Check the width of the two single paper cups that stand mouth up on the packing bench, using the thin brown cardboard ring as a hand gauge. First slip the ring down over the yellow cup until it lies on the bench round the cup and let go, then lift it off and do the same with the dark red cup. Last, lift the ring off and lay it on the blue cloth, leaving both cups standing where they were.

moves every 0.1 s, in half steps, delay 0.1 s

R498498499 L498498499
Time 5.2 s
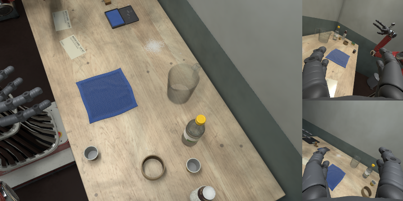C563 R430620319568509573570461440126t518426647i518574647m482574647r482426647e390695262 L410655439552510415425457449126t518574647i518426647m482426647r482574647e325710482

R505506498499502502500t500504500i500496500m500496500r500504500
R516518494500506504500t500507500i500493500m500493500r500507500
R531536489501510507500t500510500i500490500m500490500r500510500
R544552484502516512500t500502501i500496501m500496501r500504501
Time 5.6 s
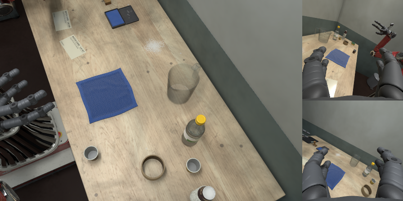C563 R434624318570511570569464437117t518433647i518566647m482566647r482434647e389698263 L409655439552510415426457449126t518574647i518426647m482426647r482574647e325710482

R554564482504520517500t500506501i500491502m500491502r500509502
R557568479502524520500t500499499i500499499m500499499r500501499
R557570479501528522500t500502499i500499499m500499499r500501499
R554566480502528520500t500499499
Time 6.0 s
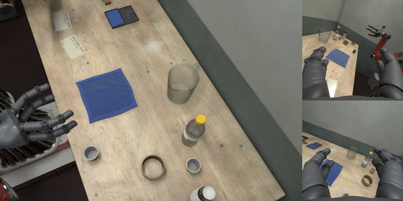C563 R447640313579520558561474425110t518436647i518562647m482562647r482438647e383706266 L409655439552510415426457449126t518574647i518426647m482426647r482574647e325710482

R554562482502528520500t500506501i500493501m500493501r500507501
R553560484503530523500t500501500i500499500m500499500r500501500
R551558483503530523500i500502500m500502500r500498500e496506505
R549558482502528520500i500504499m500504499r500496499e499504506
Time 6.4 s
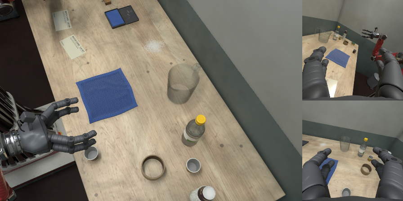C563 R459654309585533540547485413106t518438647i518560647m482560647r482440647e380708267 L409655439552510415426457449126t518574647i518426647m482426647r482574647e325709482

R548558484502528520500e504500502
R548556484501528522500e509496500
R550556485503528523500
R551558483504528521500
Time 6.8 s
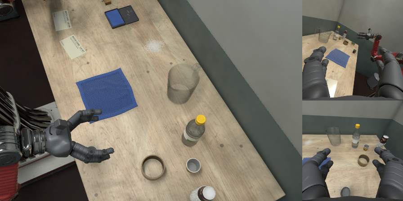C563 R470667305585547523530493405109t518437647i518563647m482563647r482437647e381708267 L409655439552510415426457449126t518574647i518426647m482426647r482574647e325710482

R553560484504528521500
R553560484502528520500
R555562483502528520500e528494516
R558566482501526522500e530490515
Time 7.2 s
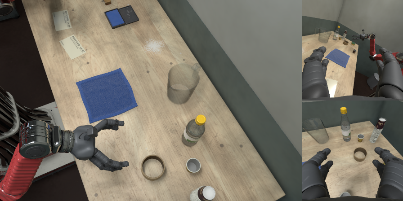C563 R481680302581558508512498401109t518437647i518563647m482563647r482437647e385706268 L409655439552510415426457449126t518574647i518426647m482426647r482574647e325710482

R561566481502524520500e527476499
R559566480503524519500e525462483
R550558480503520514500e523466486
R537542485502514510500e518478495
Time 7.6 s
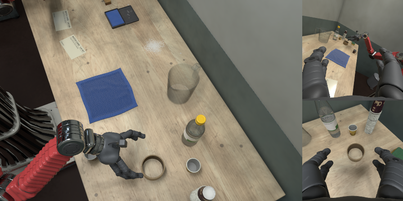C563 R495697296571571494492500400109t518437647i518563647m482563647r482437647e392700268 L410655439552510415426457449126t518574647i518426647m482426647r482574647e325710482

R526528491501508507500e511482494
R513514495501504503500e507482490
R505506498e501490492
R503500499500500500500
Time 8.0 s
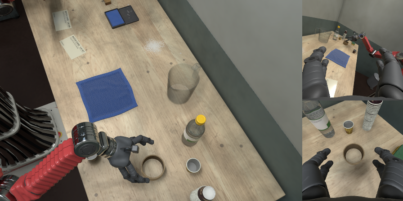C563 R498701295568573492488500401109t518437647i518563647m482563647r482437647e394697267 L410655439552510415426457449126t518574647i518426647m482426647r482574647e325710482

hold
hold
R498498499
hold
hold
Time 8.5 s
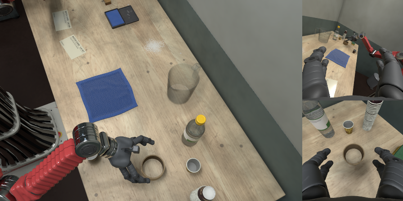C563 R499702295568573492488500401109t518437647i518563647m482563647r482437647e394696267 L410655439552510415426457449126t518574647i518426647m482426647r482574647e325710482

hold
R498496499
R496494498
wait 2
R500500500
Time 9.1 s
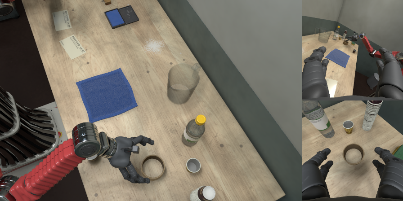C563 R499701295568573492488500401109t518437647i518563647m482563647r482437647e394696266 L409655439552510415426457449126t518574647i518426647m482426647r482574647e325710482

R508512497
R515526496
R522546494
R523558493
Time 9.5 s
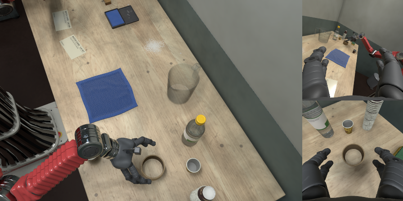C563 R501706295568573492488500401109t518437647i518563647m482563647r482437647e394697267 L410655439552510415426457449126t518574647i518426647m482426647r482574647e325710482

R518556495
R511544496e494518513
R505528498
R501516498
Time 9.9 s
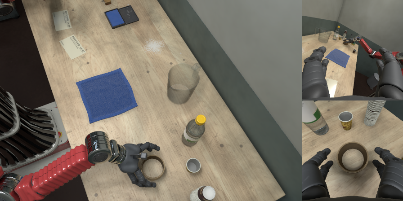C563 R505718293568573492488500401109t518437647i518563647m482563647r482437647e393701270 L410655439552510415426457449126t518574647i518426647m482426647r482574647e325710482

hold
R498500499
R500498500
hold
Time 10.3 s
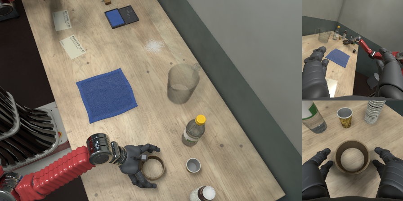C563 R505719293568573492488500401109t518437647i518563647m482563647r482437647e392701270 L410655439552510415426457449126t518574647i518426647m482426647r482574647e325710482

hold
hold
Rt500505500i500497500m500497500r500503500
Rt500508500i500493500m500493500r500507500
Rt500511500i500490500m500490500r500510500
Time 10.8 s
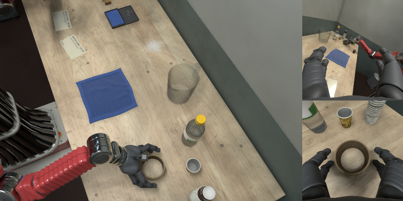C563 R505719293568573492488500401102t518442647i518560647m482560647r482440647e392701270 L410655439552510415426457449126t518574647i518426647m482426647r482574647e325710482

Rt500509500i500489500m500489500r500511500
Rt500506500i500489500m500489500r500511500
Rt500504500i500490500m500490500r500510500
Rt500504500i500495500m500495500r500505500
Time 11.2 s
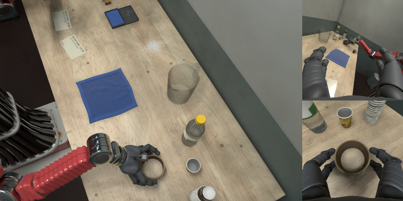C563 R505719293568573492488500401081t518451647i518547647m482547647r482452647e392701270 L410655439552510415426457449126t518574647i518426647m482426647r482574647e325710482

Rt500506500i500501500m500499500r500500501
Rt500497500i500495500m500495500r500505500
Rt500500501i500489500m500489500r500511500
Rt500504500i500482499m500483499r500516499
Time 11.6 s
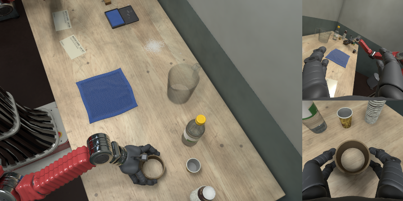C563 R505719293568573492488500401079t518450647i518546647m482546647r482453647e392701270 L410655439552510415426457449126t518574647i518426647m482426647r482574647e325710482

Ri500485499m500485499
R498488499t500506500i500487499m500487499
R498474499i500488499r500517499
R500452500
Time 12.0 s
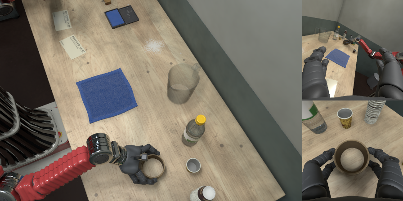C563 R505717293568573492488500401076t518451647i518544647m482544647r482453647e393700269 L410655439552510415426457449126t518574647i518426647m482426647r482574647e325710482

R504430500
R522424501500496500500e537470510
R548428501500494500500e552464527
R571452502500492500500e559462539
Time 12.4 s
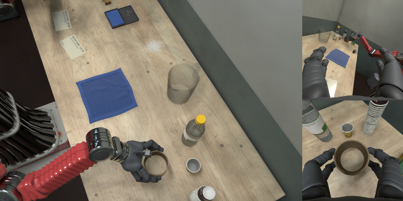C563 R509704294568573493490500401076t518451647i518544647m482544647r482453647e398696270 L409655439552510415426457449126t518574647i518426647m482426647r482574647e325710482

R589476502500492500500
R592496503500492500500e559452545
R592504503501492498500e555448548
R579506499499494497500e547452547 L498496499
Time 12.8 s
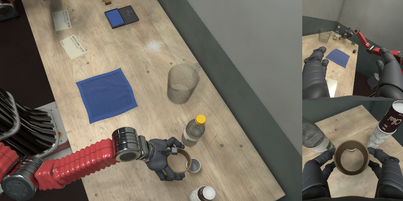C563 R530701294567574498496500400076t518451647i518544647m482544647r482453647e414683282 L410655439552510415426457449126t518574647i518426647m482426647r482574647e325710482

R560504502499496497500e538456538
R541502500501496498500e525466528
R522500499
R509500500
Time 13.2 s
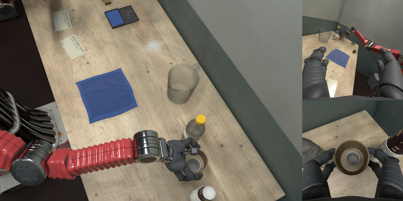C563 R540702295568573500499500400076t518451647i518544647m482544647r482453647e420675289 L410655439552510415426457449126t518574647i518426647m482426647r482574647e325709482

R504498500
hold
hold
hold
R497512497
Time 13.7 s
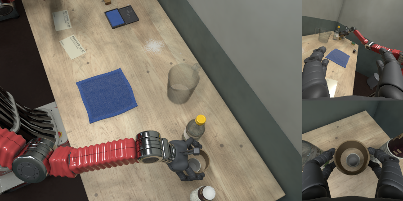C563 R541702295568573499499500400076t518451647i518544647m482544647r482453647e421675290 L410655439552510415426457449126t518574647i518426647m482426647r482574647e325709482

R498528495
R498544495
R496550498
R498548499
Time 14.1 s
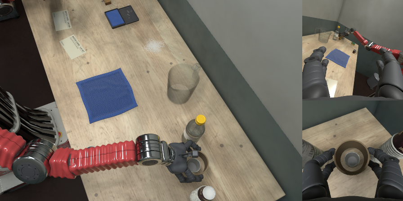C563 R541709294568573499499500400076t518451647i518544647m482544647r482453647e419678290 L410655439552510415426457449126t518574647i518426647m482426647r482574647e325709482

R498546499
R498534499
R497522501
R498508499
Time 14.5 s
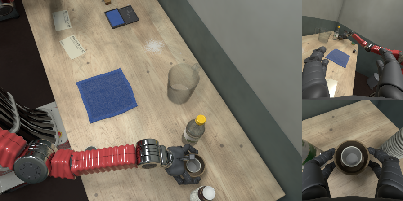C563 R541719294568573499499500400076t518451647i518544647m482544647r482453647e419680291 L410655439552510415426457449126t518574647i518426647m482426647r482574647e325709482

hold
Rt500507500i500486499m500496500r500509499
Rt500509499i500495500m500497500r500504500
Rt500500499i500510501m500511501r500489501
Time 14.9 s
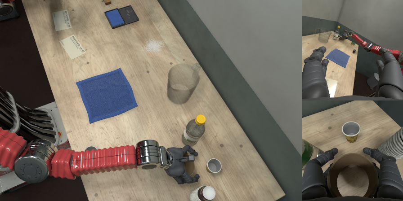C563 R541720294568573499499500400058t518457647i518532646m482534646r482467646e419681291 L410655439552510415426457449126t518574647i518426647m482426647r482574647e325709482

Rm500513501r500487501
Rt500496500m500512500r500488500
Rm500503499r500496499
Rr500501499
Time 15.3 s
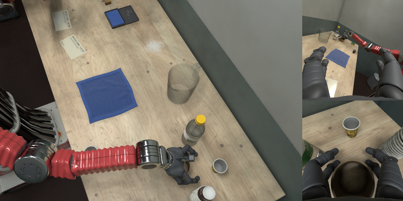C563 R541720294568573499499500400068t518457646i518542647m482545647r482455647e419681291 L410655439552510415426457449126t518574647i518426647m482426647r482574647e325709482

Rm500498500
R489496500 L502488501
R476496500 L509474504
R460498498m500499500 L517456507
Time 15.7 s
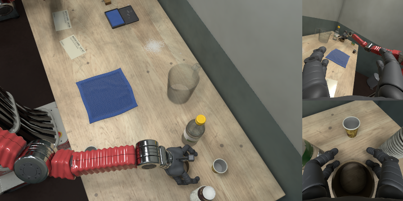C563 R540719294568573499499500400069t518457646i518542647m482544647r482456646e417682288 L410653439552510415426457449126t518574647i518426647m482426647r482574647e327708483

R446498498 L522442510
R436498501 L526434511
R430498500 L525436513
R426496500 L519446511
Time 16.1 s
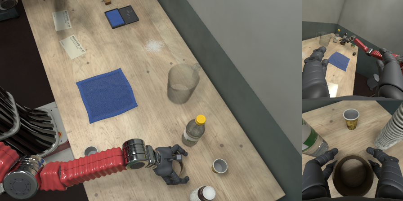C563 R528719294568573499499500400069t518457646i518542647m482543647r482456646e407688275 L416641441551510415425457450126t518574647i518426647m482426647r482574647e336698486

R424496500e447514442 L515460506
R426496499 L507476503
R428498499
R433498499
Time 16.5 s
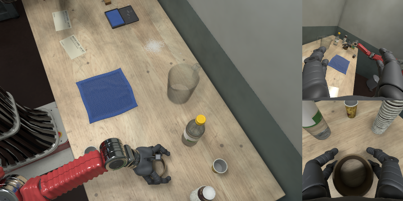C563 R512719294569573499499500400069t518457646i518542647m482543647r482456646e395690262 L419635443551511415425457450126t518574647i518426647m482426647r482574647e339693487

R439498500
R454496500
R465496500
R478498499
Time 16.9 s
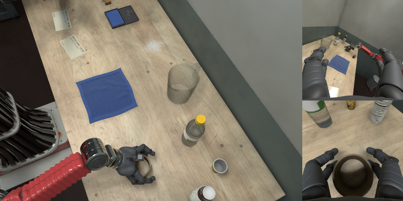C563 R500719294568573499499500400069t518457646i518542647m482543647r482456646e388687255 L419635443552510415425457449126t518574647i518426647m482426647r482574647e339694487

hold
R498498499
hold
hold
hold
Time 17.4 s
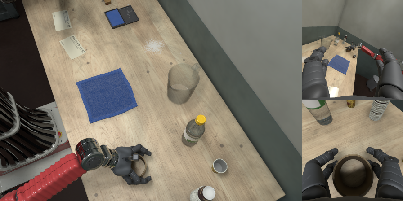C563 R498719294568573499499500400069t518457646i518542647m482543646r482456646e388687254 L419635443552510415426457449126t518574647i518426647m482426647r482574647e339694487

L498496499
L496494498
hold
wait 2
R513490501
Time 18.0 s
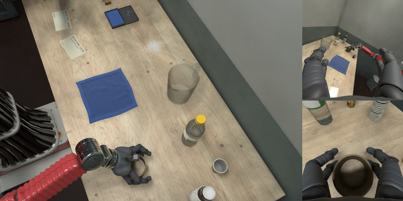C563 R499719294568573499499500400069t518457646i518542647m482543646r482456646e388687254 L418634443552510415426457449126t518574647i518426647m482426647r482574647e339693487

R529484499
R546478498
R559476500500500496500
R572480501500500489500e540514548
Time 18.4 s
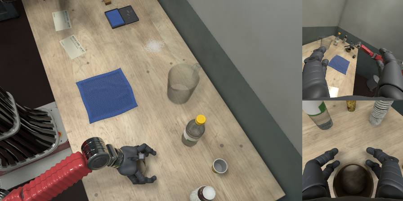C563 R506716294568573499499500400069t518457646i518542647m482543646r482456646e395687260 L418634443552510415426457449126t518574647i518426647m482426647r482574647e339693487

R579488499499500482500e537520551
R579498499499502478500
R579508499499502473500
R578512501500502474500
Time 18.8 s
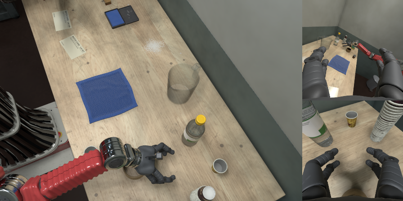C563 R524715294577564499498500400069t518457646i518542647m482543646r482456646e402691271 L418634443552510415426457449126t518574647i518426647m482426647r482574647e339693487

R572514501500502476500
R559512500500500480500
R543510501499500487500
R529504499
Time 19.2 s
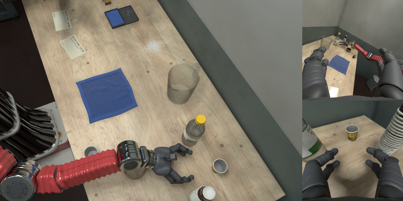C563 R537718295585552498498500400069t518457646i518542647m482543646r482456646e407693279 L418634443552510415426457449126t518574647i518426647m482426647r482574647e339693487

R515502500500500496500
R507498499
R503498499
hold
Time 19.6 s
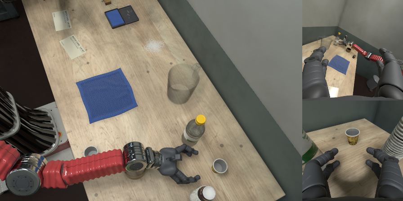C563 R542718295587549498498500400069t518457646i518542647m482543646r482456646e410692283 L418634443552510415426457449126t518574647i518426647m482426647r482574647e339693487

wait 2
R498496499 L498496499
R498494499
Re501514498 L498496499e509506500
Re502522496 Le514510502
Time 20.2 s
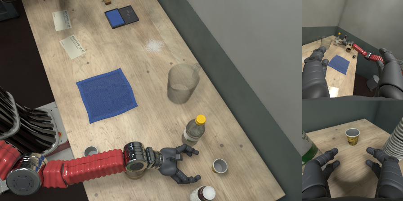C563 R542719295587549498498500400069t518457646i518542647m482543646r482456646e410692283 L418634443552510415426457449126t518574647i518426647m482426647r482574647e339693487

Re501524492 L498496499e517510505
Re502522490 Le517508507
R498492499e504528491 L496494498e518512508
Re505530489 Le520512509
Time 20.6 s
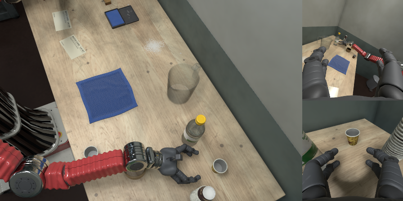C563 R542718295587549498498500400069t518457646i518542647m482543646r482456646e410698282 L418634443552511415426457449126t518574647i518426647m482426647r482574647e344696489

Re505530489 Le522512510
Re507530490 Le522512510
Re507532490 Le520512509
R498496499e506530492 Le520512509
